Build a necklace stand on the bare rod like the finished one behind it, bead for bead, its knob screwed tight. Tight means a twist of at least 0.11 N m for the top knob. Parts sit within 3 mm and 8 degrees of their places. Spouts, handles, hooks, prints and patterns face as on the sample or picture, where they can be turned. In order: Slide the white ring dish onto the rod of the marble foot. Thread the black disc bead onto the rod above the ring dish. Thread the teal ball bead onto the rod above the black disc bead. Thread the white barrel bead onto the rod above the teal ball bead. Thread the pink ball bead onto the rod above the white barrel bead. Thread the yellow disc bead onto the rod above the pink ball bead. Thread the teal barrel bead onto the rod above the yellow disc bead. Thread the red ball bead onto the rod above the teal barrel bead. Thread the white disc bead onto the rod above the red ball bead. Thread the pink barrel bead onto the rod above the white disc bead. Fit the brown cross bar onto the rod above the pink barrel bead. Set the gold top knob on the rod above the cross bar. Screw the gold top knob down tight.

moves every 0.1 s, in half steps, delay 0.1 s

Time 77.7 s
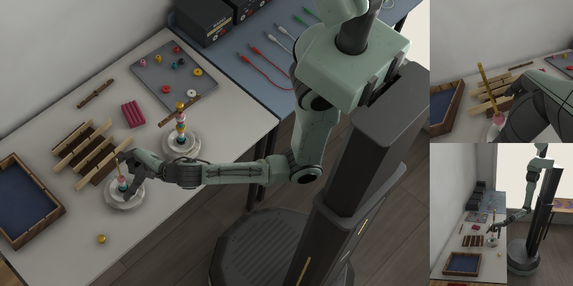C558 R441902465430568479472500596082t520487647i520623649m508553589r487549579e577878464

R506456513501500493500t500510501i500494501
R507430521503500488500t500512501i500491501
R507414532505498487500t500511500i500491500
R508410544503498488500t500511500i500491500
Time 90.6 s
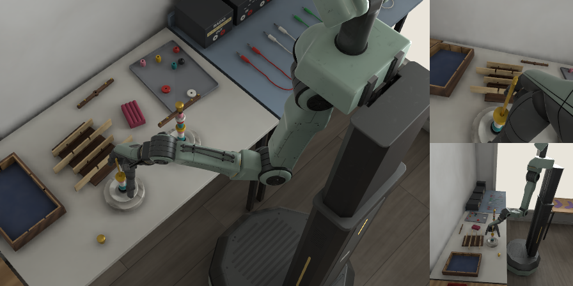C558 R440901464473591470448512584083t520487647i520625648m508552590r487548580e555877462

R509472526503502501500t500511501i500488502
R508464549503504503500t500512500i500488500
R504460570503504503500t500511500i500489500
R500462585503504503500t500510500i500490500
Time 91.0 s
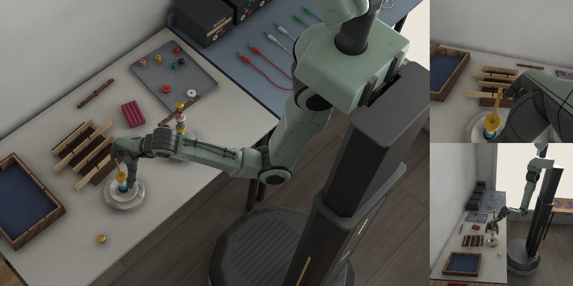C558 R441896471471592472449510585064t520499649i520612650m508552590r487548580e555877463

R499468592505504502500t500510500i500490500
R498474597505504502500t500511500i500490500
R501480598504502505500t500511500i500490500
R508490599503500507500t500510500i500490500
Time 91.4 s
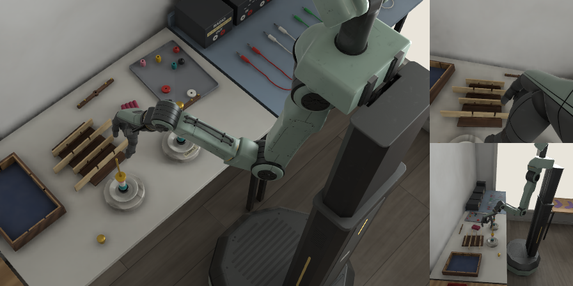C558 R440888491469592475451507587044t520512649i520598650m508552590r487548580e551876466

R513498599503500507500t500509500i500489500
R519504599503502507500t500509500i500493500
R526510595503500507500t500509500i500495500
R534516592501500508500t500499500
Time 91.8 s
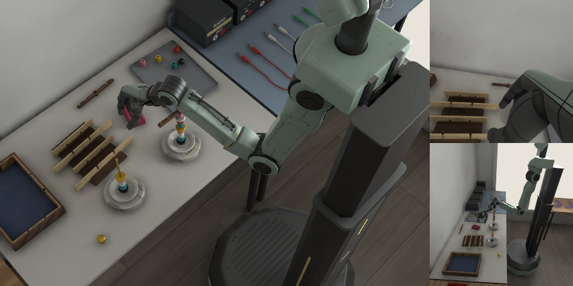C558 R442887513464590476451503587026t520524649i520586650m508552589r487548580e551876471

R540520592501502508500t500503499i500492499m500500498r500500498
R545522589499504507500t500502500i500497500m500501500r499500500
R548524586498504505500t500502500i500498500m500500501r500500501
R549526583498506505500t500505499i501495499m500500498r500500498
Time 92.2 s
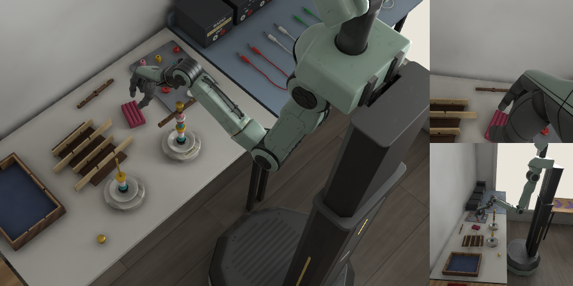C558 R450891534459588476451501587019t520529648i520580650m508552588r486548579e555876474

R551528582500506504500t500501500i500501500m500500501r501500500
R551530582500506504500m500500501r500500501
R549530583499506503500
R546530585499508503500
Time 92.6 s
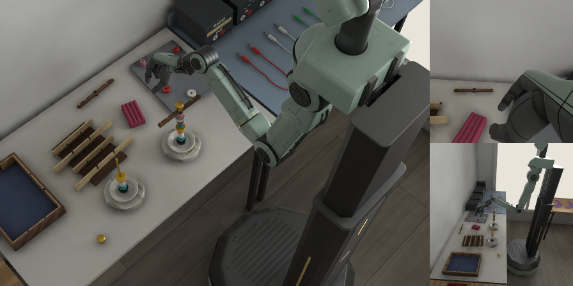C558 R461898553455586476454501589017t520531648i520581650m508552589r487548579e557876478

R545530583499508503500
R545530583501508502500
R546528585501506502500
R548526586499506503500
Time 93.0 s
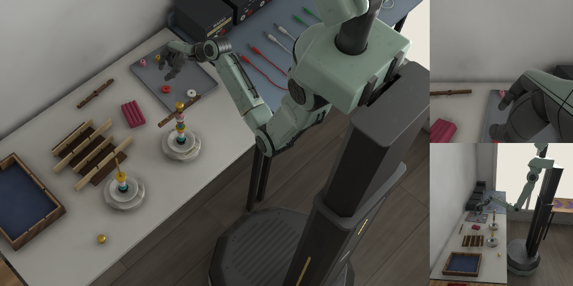C558 R471904572452584477458501591018t520530649i520582650m508552590r487548580e557874486

R547526584500506504500
R540534576500506504500
R531540565499504503500
R513540540501502502500
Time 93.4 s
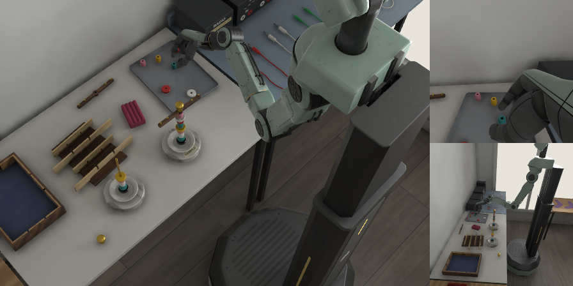C558 R480911591448582478462501592018t520530649i520582650m508552590r487548580e557871497

R499536518
R494522502
R497504499500502500500
R499500498500502500500
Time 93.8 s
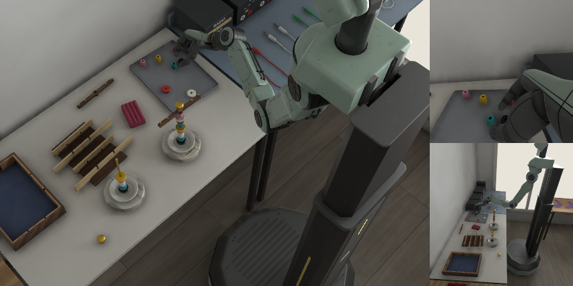C558 R481918597447582478462500593018t520530649i520582650m508552590r487548580e556869502

hold
R497502499
R491512495
R483524490502500499500
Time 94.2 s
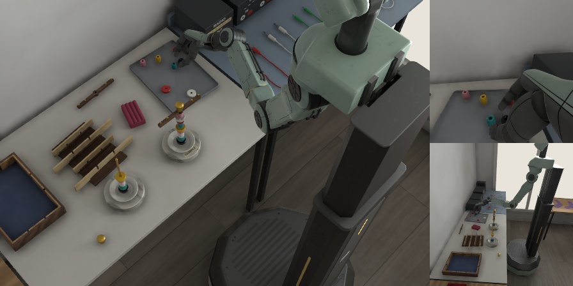C558 R481918597447582478463500593018t520530649i520582650m508552590r487548580e556869502

R481530491
R482528493
R489516496
R497504499
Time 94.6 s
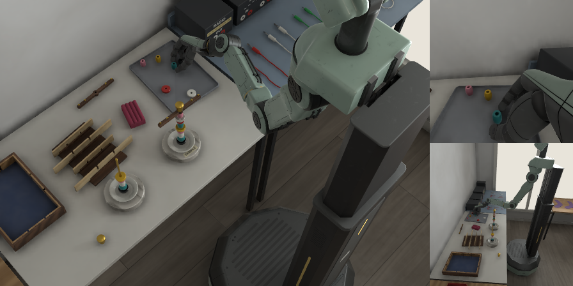C558 R477924595447582479463500593018t520530649i520582650m508552590r487548580e555869501

hold
hold
Rt500502500i500498500
Rt500505500i500495500
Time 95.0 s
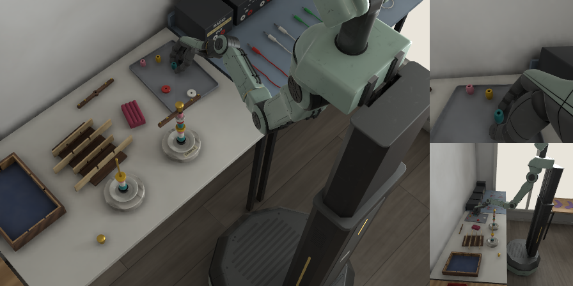C558 R477925595447582479463500593018t520530649i520582650m508552590r487548580e554869501

hold
Rt500504500i501495500
Rt500504500i501495500
Ri501495500
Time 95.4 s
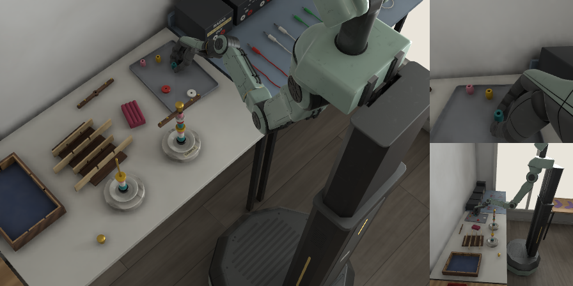C558 R477925595447582479463500593010t520536649i521576650m508552590r487548580e554869501

Rt499504500i500495500
Rt500502499i500497499r500500499
Rt500506498i500494498m500500497r500500497
Rt501510497i502491497m500499496r500500496
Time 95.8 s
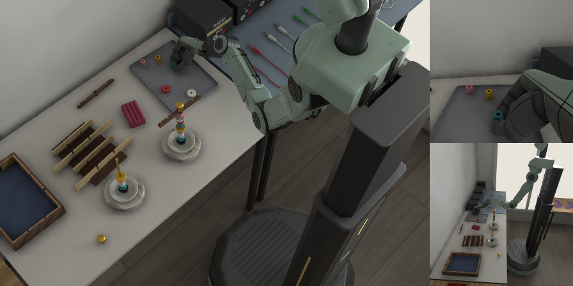C558 R477925595447582479463500593007t520537649i521573650m508552589r487548579e554869501

R499498498m500500496r500500496
R498482496t501510497i502490497m500500496r500500497
R497462488m500500496r500500497
R491446469500498500500t501510498m500500496r500500497
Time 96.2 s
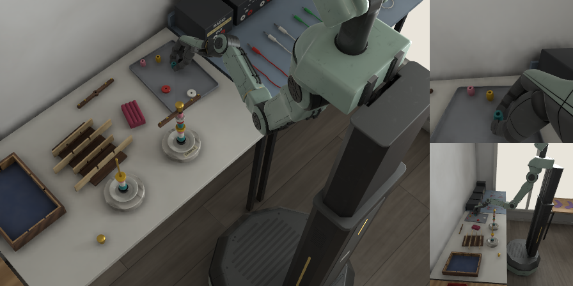C558 R477922594447582479463500593005t520538648i522572650m508552584r487548574e555869500

R483440446m500500496r500501497
R476444430500496500500m500500496r500501497
R473450418
R471456414498496501500m500501497r500501497
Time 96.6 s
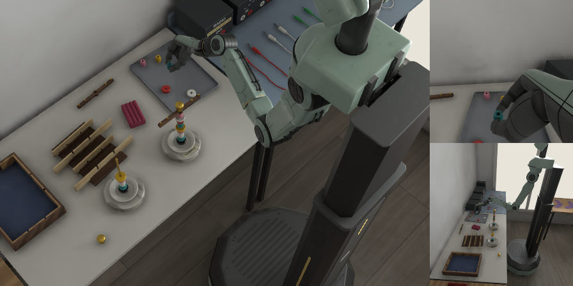C558 R472908579447582479462499592005t520538649i522572650m508552578r487549570e557874488

R471458412498494501500
R469458413
R468458411500494500500m500501499r500502499
R468458411
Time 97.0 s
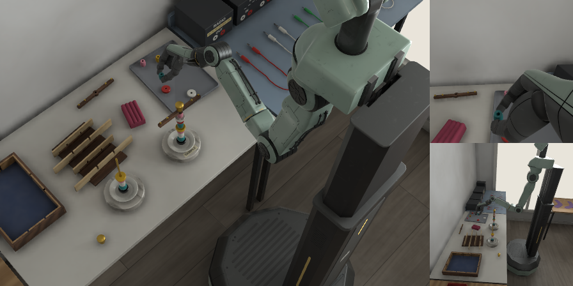C558 R467900562448582477459499591006t520538649i522572650m508553576r486550568e559876480

R469456413497494499500
R469456413497494499500
R468456416498494501500
R467456414500494500500
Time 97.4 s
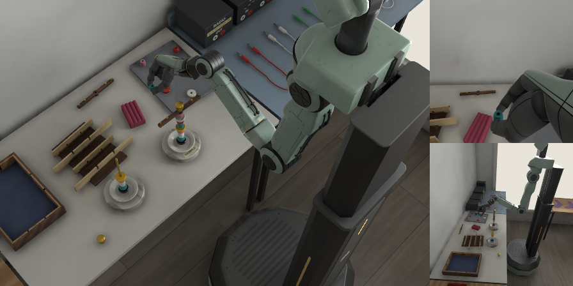C558 R461890542449583476456500590006t520538649i522572650m508554576r486552567e561877473

R469458413500494500500
R469460413498494501500
R471462412
R474464411498496501500
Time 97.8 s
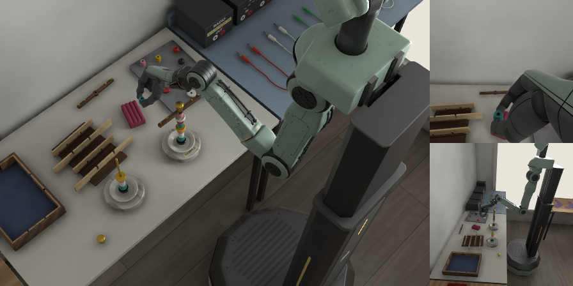C558 R454881523450583474453499589006t520538649i522572650m508554576r486552567e562877469

R475466408498494501500
R477468407
R477470407498496501500
R477468407498496501500
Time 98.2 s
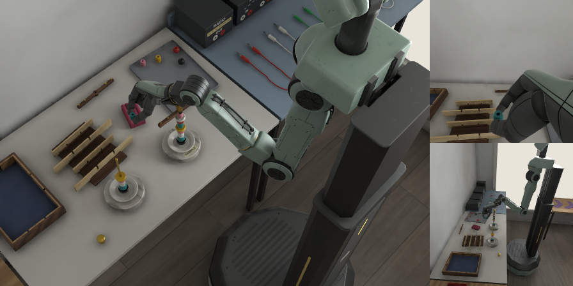C558 R449873502451583473451499587006t520538649i522572650m508554576r486552567e562877466

R478466409498496501500
R477468407498496501500
R475468408498494501500
R475474413
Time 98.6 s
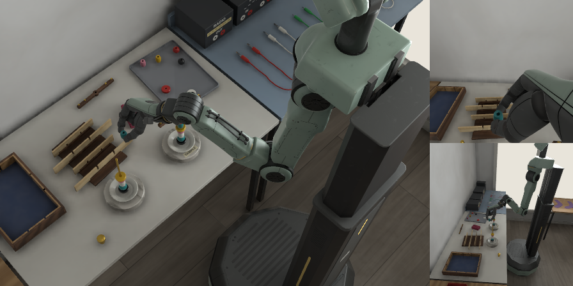C558 R445866481451582472450500586006t520538649i522572650m508554576r486552567e558877464

R479484422
R486504443500496500500
R492518466
R496514486
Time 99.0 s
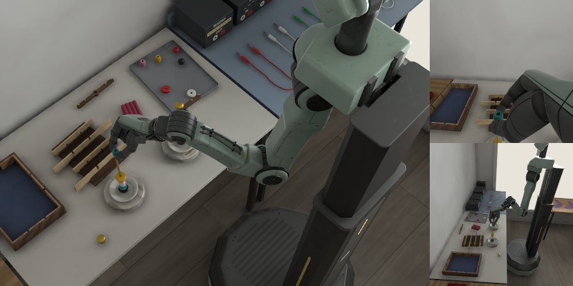C558 R441865466451582471448499585006t520538649i522572650m508554576r486552567e553876462

Rt502510497i500491497
hold
hold
R499504503497500499500
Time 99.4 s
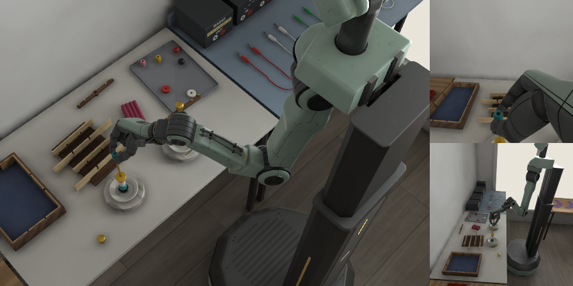C558 R441866465451582470447500585006t521538648i521573650m508554576r486552567e554876462

R500508504
R500508504
R501508502
R500510500
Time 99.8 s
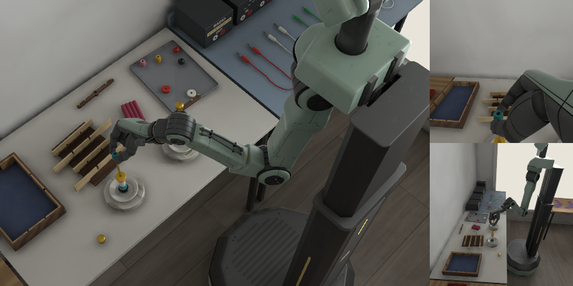C558 R441867465452582469447501585006t521538648i521573650m508554576r486552567e554877462

R500514500
R500522500
R500532500
R502550499
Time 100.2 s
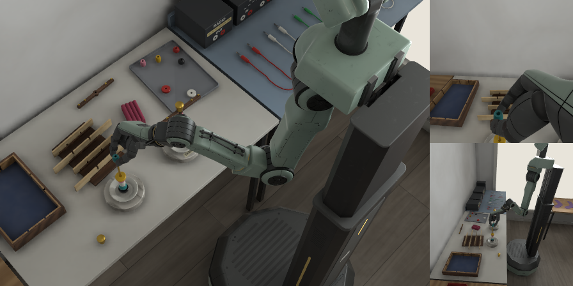C558 R441871465452582469447501585006t521538648i521573650m508554576r486552567e557877462

R503566501
R500572500
R500570500
R500556500
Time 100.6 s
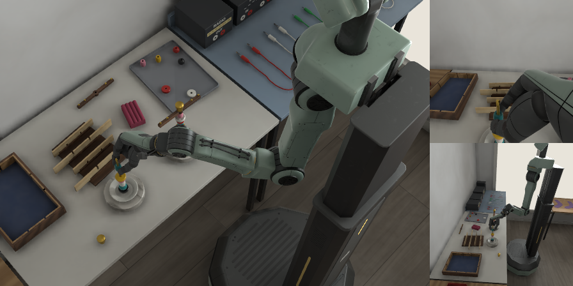C558 R441886465452582469447501585006t521538648i521573650m508554576r486552567e564878462

R500538500
R502520499
R500506500
Rt500509497
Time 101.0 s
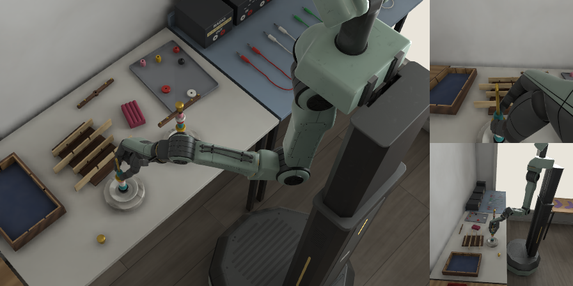C558 R441893465452582469447501585006t521538648i521573650m508554576r486552567e568878462

hold
R500500500t500507498i501493498
Rt500502500i500498500
R500502500t501500500i500501500
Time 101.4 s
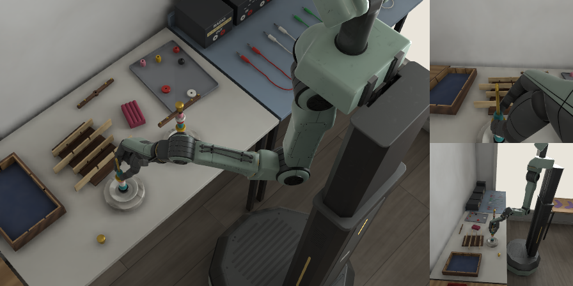C558 R441893465452582469447501585007t520538648i521573650m508554576r486552567e568878462

Rt501500500
R501500502t500499500i500501500
R508484509502498499500t500499500i500501500
R518464521503498497500t500497500i499503500
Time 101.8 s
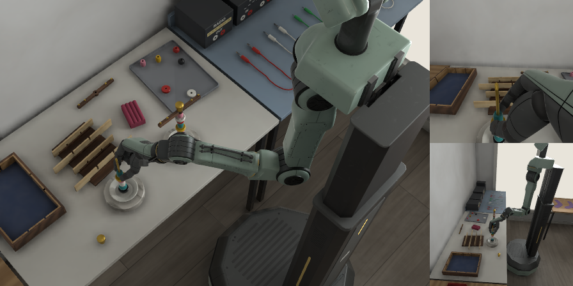C558 R441892466452582470447500585009t521536648i521575650m508554576r486552567e569878462

R525452542504496494500t500494500i499507500m500498503r500498503
R525448563507494491500t499493500i499508500m500499504r500497507
R520456581508494488500i499506500m500499509r500497508
R515470594508494488500m500501506r500499507
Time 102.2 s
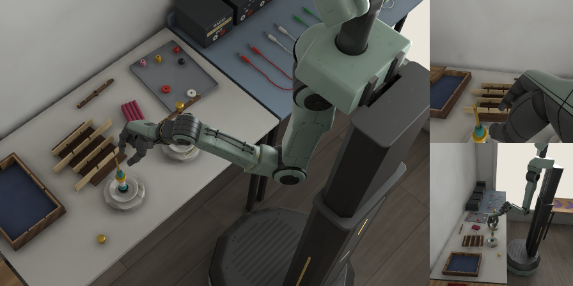C558 R446883477457586471444500583019t520530649i520582650m508553579r487549573e567878463

R508482599507494491500m500500504r500500505
R507490602506496493500m500500503
R505498602504498494500r500500502
R506504604505500496500m500500503
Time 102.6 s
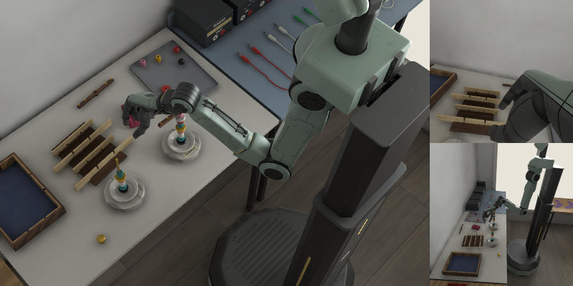C558 R448879499464589473441500581021t520529648i520584650m508552586r487549579e559877466

R512510602505500496500m500500503
R515514600505498496500
R521516598505498496500
R527520597505500496500
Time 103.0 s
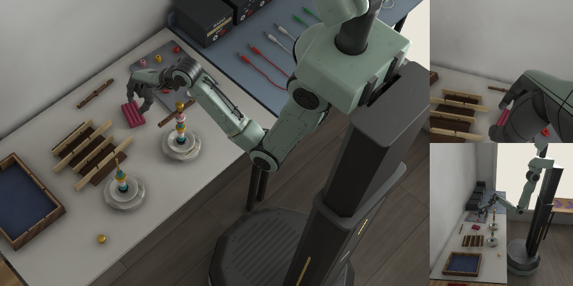C558 R451882522468591475439500579021t520528648i520584650m508552589r487549580e553876473

R531524596505500496500
R534526592505498496500
R535526591505498496500
R538528593505498496500
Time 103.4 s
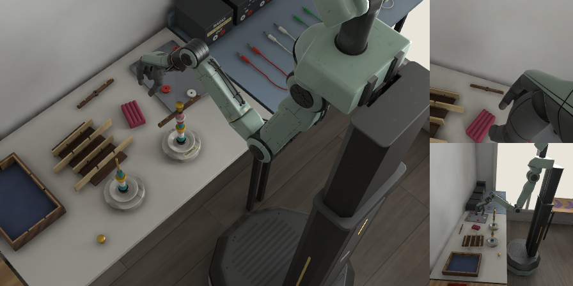C558 R457887544471593477438500578021t520528648i520584650m508552589r487549580e551874481

R535526591505498496500
R532528593507498495500
R530528594507498495500
R530528594506498493500
